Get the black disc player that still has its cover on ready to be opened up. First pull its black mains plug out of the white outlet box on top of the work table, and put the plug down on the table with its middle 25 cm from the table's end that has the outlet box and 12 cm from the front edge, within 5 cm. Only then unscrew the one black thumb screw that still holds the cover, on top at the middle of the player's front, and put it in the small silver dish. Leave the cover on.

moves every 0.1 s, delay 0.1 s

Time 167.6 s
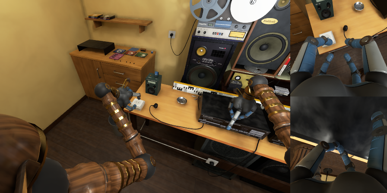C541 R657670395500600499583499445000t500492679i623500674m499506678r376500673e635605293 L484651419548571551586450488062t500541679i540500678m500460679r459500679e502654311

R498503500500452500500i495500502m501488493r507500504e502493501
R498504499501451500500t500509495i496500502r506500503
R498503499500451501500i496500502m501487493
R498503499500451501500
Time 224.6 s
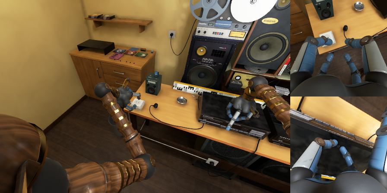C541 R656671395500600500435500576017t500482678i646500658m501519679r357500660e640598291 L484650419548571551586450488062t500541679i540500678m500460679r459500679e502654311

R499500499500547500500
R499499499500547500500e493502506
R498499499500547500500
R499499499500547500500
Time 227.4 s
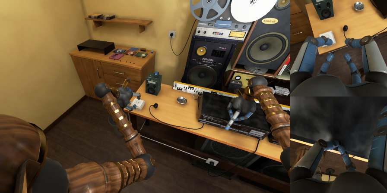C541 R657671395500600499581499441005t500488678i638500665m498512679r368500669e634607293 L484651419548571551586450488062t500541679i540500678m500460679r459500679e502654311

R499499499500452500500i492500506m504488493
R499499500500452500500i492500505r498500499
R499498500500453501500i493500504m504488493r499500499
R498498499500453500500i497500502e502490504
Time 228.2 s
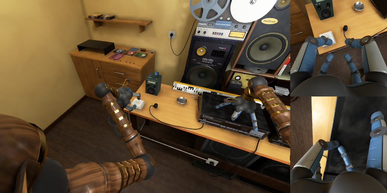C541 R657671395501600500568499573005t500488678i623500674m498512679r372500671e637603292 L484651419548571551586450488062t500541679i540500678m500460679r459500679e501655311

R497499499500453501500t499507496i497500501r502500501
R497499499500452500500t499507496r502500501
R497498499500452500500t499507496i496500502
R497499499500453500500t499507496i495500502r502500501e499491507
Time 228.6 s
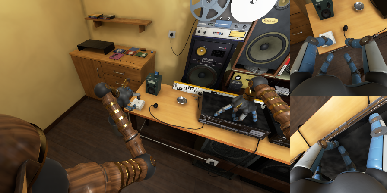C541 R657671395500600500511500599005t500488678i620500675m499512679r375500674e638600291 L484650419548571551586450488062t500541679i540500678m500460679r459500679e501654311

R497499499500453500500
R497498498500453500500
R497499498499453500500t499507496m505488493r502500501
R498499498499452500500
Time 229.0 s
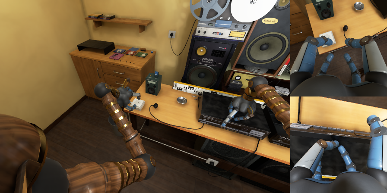C541 R657671395500600501442500582005t500487678i615500677m499512679r377500674e640598291 L484651419548571551586450488062t500541679i540500678m500460679r459500679e501654310

R497499498500452500500e499493504
R497499498500453500500
R498498498500453500500
R498499498500453500500
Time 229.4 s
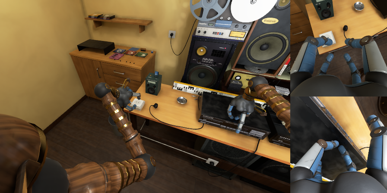C541 R657671395500600500401500514005t500487679i615500677m501512679r378500675e641595291 L484651419548571551586450488062t500541679i540500678m500460679r459500679e501655310

R499499497500453500500t499508496r502500501
R499499497499453500500e497492505
R499499497499453500500
R499499498500453500500t499508496m501489494
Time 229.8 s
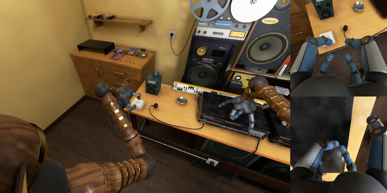C541 R657671395500600500412500452005t500487679i615500677m502512678r380500676e641594291 L484651419548571551586450488062t500541679i540500678m500460679r459500679e502654310

R500499498500457500500t499506497m500492496e499489503
R500499498500475500500t500501499m500498499
R500499498500492500500t500499500m500501500
Rt500498500
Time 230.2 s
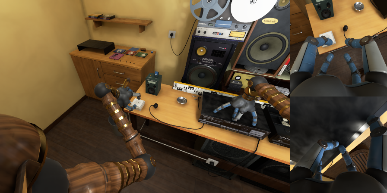C541 R657671395500600500453500412006t500487679i615500677m501512679r380500676e642590292 L484651419548571551586450488062t500541679i540500678m500460679r459500679e502655311

Rt500498500m501502500
Rt500497500m500502500
Rt500495500m500505500
Rt500496500
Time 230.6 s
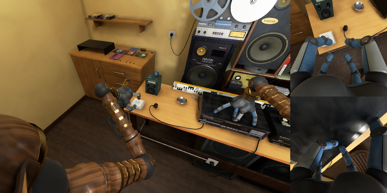C541 R657671395500600500454500411010t500484679i615500677m502514679r380500676e642590291 L484651419548571551586450488062t500541679i540500678m500460679r459500679e502654311

Rt500498500m500503500
hold
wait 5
R498498499
hold
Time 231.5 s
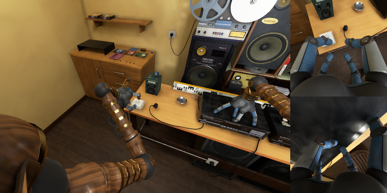C541 R657671395500600500454500411017t500481679i615500677m502518679r380500676e642590291 L484651419548571551586450488062t500541679i540500678m500460679r459500679e502654311

Ri512500494r490500494
Ri517500491m499501500r485500491
Ri517500491r480500487
R499499499500513500500i516500489r486500490
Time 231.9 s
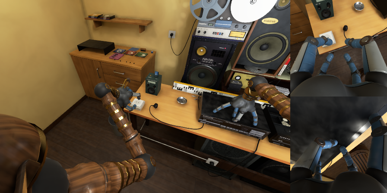C541 R656671395500600500454500411017t500481679i624500673m502518679r373500672e642590291 L484651419548571551586450488062t500541679i540500678m500460679r459500679e502654311

R499499499500532500500i515500489m499501500r490500492
R498499499500544500500i512500491r495500495
R498499499500547499500i508500494
R498499499500547499500r495500496
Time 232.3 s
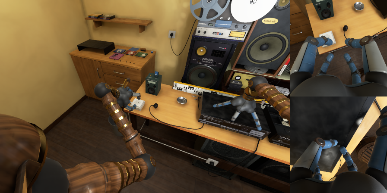C541 R656671395500600500422500437018t500481679i643500660m500519679r360500663e642592291 L484651419548571551586450488062t500541679i540500678m500460679r459500679e502654311

R499499499500548500500i501500499
R499499499500548500500e494501505
R499499498500547500500r495500496
R499499498500547500500
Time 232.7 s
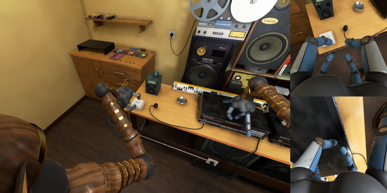C541 R656671395500600500401500514018t500481679i645500659m500519679r357500660e641594291 L484651419548571551586450488062t500541679i540500678m500460679r459500679e502654311

R499499499500547500500i502500498
R499499499500547500500
R499499499500547500500e494502504
R499499499500547500500
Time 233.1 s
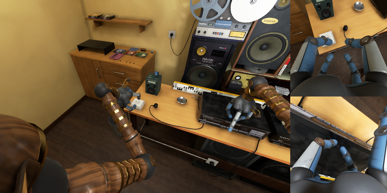C541 R656671395500600500429500570018t500481679i644500659m500519679r354500658e640596291 L484651419548571551586450488062t500541679i540500678m500460679r459500679e502654311

R499498499500547499500i503500497
R499499499500547500500e494502505
R499499498500547500500
R499498498500547500500
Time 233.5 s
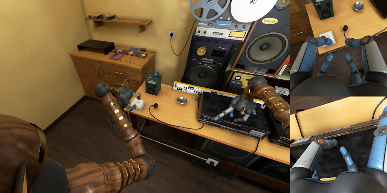C541 R656671395500600500493500600018t500481679i644500660m500519679r354500658e639598292 L484651419548571551586450488062t500541679i540500678m500460679r459500679e502655311

R498499499500547500500
R499499499500547500500e494502505
R498499499500547500500
R499499499500547499500
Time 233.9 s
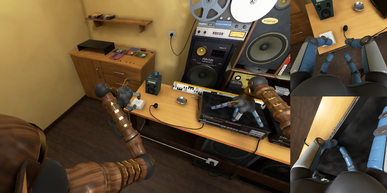C541 R656671395500600500568500573018t500481679i644500660m500519679r354500658e638600292 L484650419548571551586450488062t500541679i540500678m500460679r459500679e502654311

R499499499500547499500
R499499499501547500500e495502504
R499499499501547500500
R499499498500547500500
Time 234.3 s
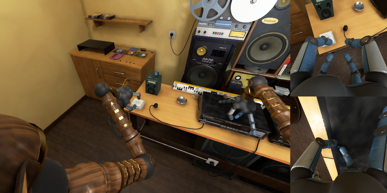C541 R656671395500600500598500518018t500481679i644500660m500519679r354500658e637602292 L484650419548571551586450488062t500541679i540500678m500460679r459500679e502654311

R498499498500547500500
R499499499500547499500e493502505
R499499499500547500500
R499499499500547500500
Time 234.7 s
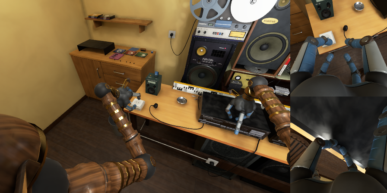C541 R656671395500600500586500448018t500481679i644500660m500519679r354500658e635605292 L484651419548571551586450488062t500541679i540500678m500460679r459500679e502655310

R498499499500547500500t500501500i502500498m500499500e485511508
R498498499500548499500t500505500m500495500
R498500498500549499500
R499499499500538499500t500505500i503500497m500495500
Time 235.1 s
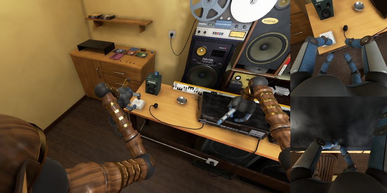C541 R656671395500600500520500402014t500483679i643500661m500517679r354500658e630610294 L484651419548571551586450488062t500541679i540500678m500460679r459500679e502654311

R499499499500518500500t500505500m500494500
R499499499500492500500t500501500m500495500
R499499499500468499500m500497500
R500499499500454499500t500504497i503500497m500495496r501500501e505490502
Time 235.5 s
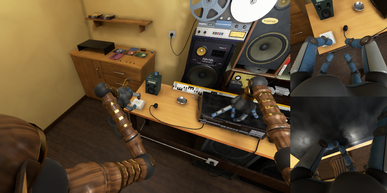C541 R656671395500600500508500400007t500486680i642500661m500513680r354500658e630611294 L484651419548571551586450488062t500541679i540500678m500460679r459500679e502654311

R500499499500450500500t500508496i500500499m501491494r504500504e508486501
R500500499500450500500t500509495i496500504m501487492r507500506
R500498500500451500500i493500505r509500507
R499498499500451501500t500507496i493500505m503488493r510500508
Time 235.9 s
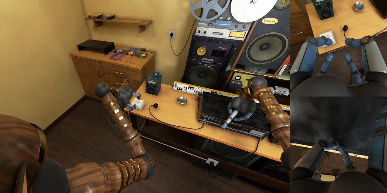C541 R656671395501600500567499426004t500489678i639500664m498512679r358500661e633608293 L484651419548571551586450488062t500541679i540500678m500460679r459500679e502654311

R499499499500452501500i492500505r507500505e503490502
R499498500501452500500i492500505r504500502
R499498500501452500500i492500505r502500501
R499498500500452501500i492500505m504488493r504500502
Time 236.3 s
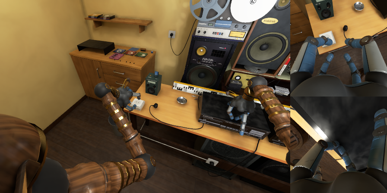C541 R656671395501600500599499489004t500489678i630500670m497512679r370500670e635605292 L484651419548571551586450488062t500541679i540500678m500460679r459500679e502654311

R498498500500452501500i492500504r507500504e501488506
R498498501500452500500
R498498501500452500500m505488493r507500504
R497498500500452500500i496500502r505500502
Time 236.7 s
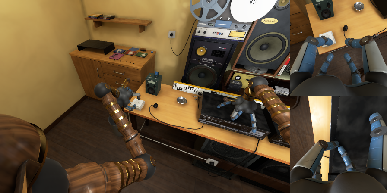C541 R657671395500600500576500565004t500489678i620500675m497512679r376500674e637602292 L484651419548571551586450488062t500541679i540500678m500460679r459500679e501655311

R497498500500453500500
R496498500500452500500t499507496i496500502r503500501e500491504
R496498500500452501500m506488493r504500502e500490504
R496498500500452501500e499491505
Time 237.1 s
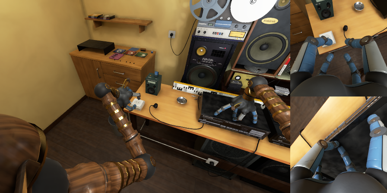C541 R657671395501600500513500599004t500489678i616500677m497512679r381500676e639599291 L484651419548571551586450488062t500541679i540500678m500460679r459500679e501655311

R496499500500452501500
R496498499500452500500
R495498499500452500500
R496499499500452500500
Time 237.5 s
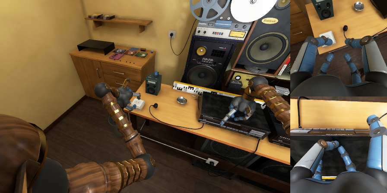C541 R657671395500600500452500588004t500488678i616500677m497512679r384500677e639598291 L484650419548571551586450488062t500541679i540500678m500460679r459500679e501654311

R496499498500452500500e499493505
R496498498500452500500t499508496m506489494
R496498498500452500500
R496499498499452501500
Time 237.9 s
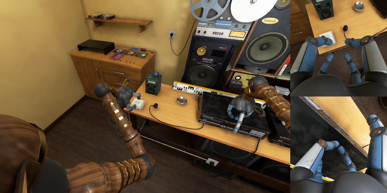C541 R657671395501600501403501525004t500487679i616500677m498511678r384500677e641595291 L484651419548571551586450488062t500541679i540500678m500460679r459500679e501655310

R497499497499452500500t499509495m506491495
R497499497500452500500e499494503
R498499497500453500500
R499499497499453500500t499510495m503491495
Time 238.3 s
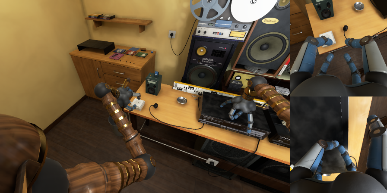C541 R656671395500600500408501462004t500487679i616500677m500511678r384500677e641594291 L484651419548571551586450488062t500541679i540500678m500460679r459500679e502654310

R499499497499452500500t499509495e497492506
R499499497500463500500t499505498m501495498e500488506
R500499497500483500500t500499500m499500500
R500499498500496500500t500499500m500501500
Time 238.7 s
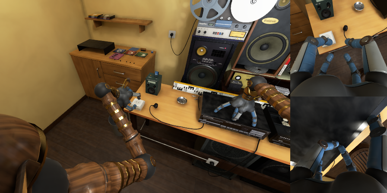C541 R656671395501600500450500413004t500488679i616500677m501512679r384500677e642590291 L484651419548571551586450488062t500541679i540500678m500460679r459500679e502654310

R500499498t500498499m500501499
Rt500498499m501502499
Rt500497500m501503500
Rt500496500i513500493m500506500r487500493
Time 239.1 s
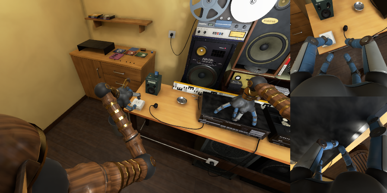C541 R656671395501600500453500412009t500484679i616500677m500514678r384500677e642590291 L484651419548571551586450488062t500541679i540500678m500460679r459500679e502655311

Ri519500490r483500491
R499499499i520500488r479500487
Ri515500489m500501501r484500489
Ri511500491r487500490
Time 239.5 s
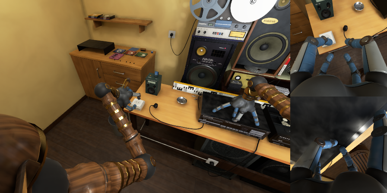C541 R656671395500600500453500412018t500481679i634500668m500518678r369500669e642590291 L484651419548571551586450488062t500541679i540500678m500460679r459500679e502654311

Ri512500490r491500492
R498498499r494500495
Ri505500496
Ri503500497
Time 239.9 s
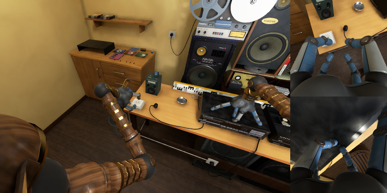C541 R656671395500600500453500412018t500481679i644500660m500519679r355500658e642590291 L484651419548571551586450488062t500541679i540500678m500460679r459500679e502654311

R499499499500511500500e493506505
R499499499500530500500e490515504
R499500499500543500500
R499500498500547500500
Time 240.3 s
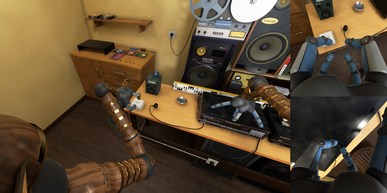C541 R656671395500600500436500423018t500481679i646500658m500518679r354500658e641593291 L484651419548571551586450488062t500541679i540500678m500460679r459500679e502654311

R499499498500547500500
R499499498500547500500
R499498499500547499500e494501505
R498499500500547499500
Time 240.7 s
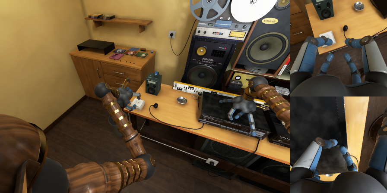C541 R656671395500600500401500485018t500481679i646500657m500518679r354500658e640597291 L484650419548571551586450488062t500541679i540500678m500460679r459500679e502654311

R499499499500547500500
R499499498500547500500
R499499499500547500500e494502504
R499499500500547500500
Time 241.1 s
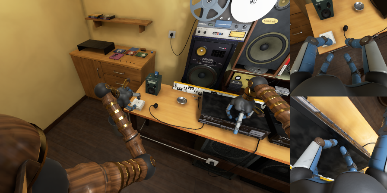C541 R656671395500600500416500555018t500481679i646500657m500518679r354500658e639599291 L484651419548571551586450488062t500541679i540500678m500460679r459500679e502655310

R499499499500547500500
R498499499500547500500
R498499498500547500500e494502504
R499499499500547500500
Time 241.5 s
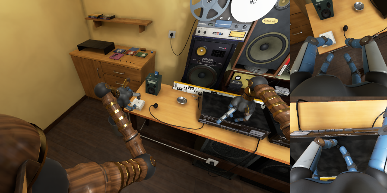C541 R656671395500600500474500596018t500481679i646500657m500518679r354500658e638601292 L484651419548571551586450488062t500541679i540500678m500460679r459500679e502654311

R500499499500547499500
R499499499500547499500
R498499499500547500500e494502504
R498499498501547500500
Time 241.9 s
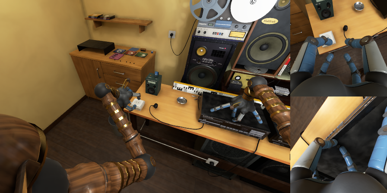C541 R656671395500600500544500590018t500481679i646500657m500518679r354500658e636603292 L484651419548571551586450488062t500541679i540500678m500460679r459500679e501655310

R500498498500548500500m499501500
R500499499500548500500
R499499499500547500500e493501506
R498500499500546500500
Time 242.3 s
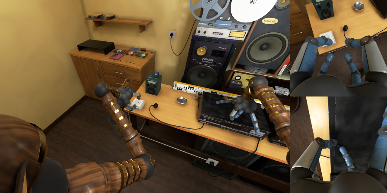C541 R657671395500600500593500537018t500481679i646500657m500519679r354500658e635605293 L484650419548571551586450488062t500541679i540500678m500460679r459500679e502654311

R499498499500547499500
R498499499500547499500
R499499499501548500500e495502504
R498499499501549500500
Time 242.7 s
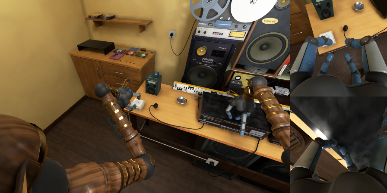C541 R656671395500600500591500458018t500481679i646500657m500519679r354500658e633608293 L484651419548571551586450488062t500541679i540500678m500460679r459500679e502655311

R499498498500549499500
R498499499500549500500t500502500m500498500
R499499499500549500500t500505500m500495500
R499500498500549500500e493501507
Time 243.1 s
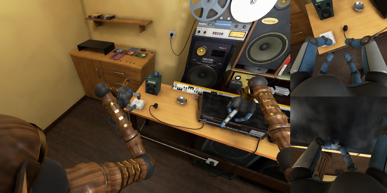C541 R656671395500600500537500407017t500482679i646500657m500518679r354500658e630611294 L484651419548571551586450488062t500541679i540500678m500460679r459500679e502655311

R499499499500536499500t500505500m500494500
R499499499500516499500t500505500m500495500
R499499499500490500500t500500499m500494500
R499499499500466500500t500502499m500497498
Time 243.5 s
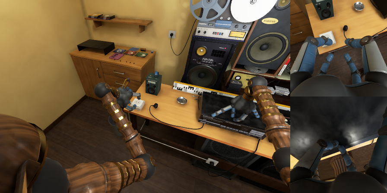C541 R656671395500600500495500400008t500486679i646500657m500513680r354500658e629612294 L484651419548571551586450488062t500541679i540500678m500460679r459500679e502655311

R499499499500453500500t500505496i497500503m500493495r503500502e505490501
R499499500500450500500t500509496i493500506m501489493r508500506e507487500
R500499499500450500500t500508496m501487492r508500506
R500498499500450500500t500506497i492500506r508500506
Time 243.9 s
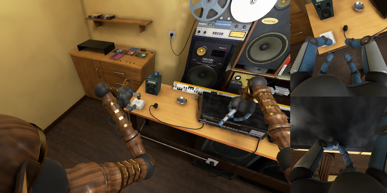C541 R656671395500600499554499416005t500488678i644500659m499513679r358500660e631609294 L484651419548571551586450488062t500541679i540500678m500460679r459500679e502654311

R499498500501450501500i492500506m502487493r508500506e505489502
R499499500501451501500i492500506r508500505
R499498500500452500500i492500505m504487493r508500505
R498498500500453500500i492500505r508500505
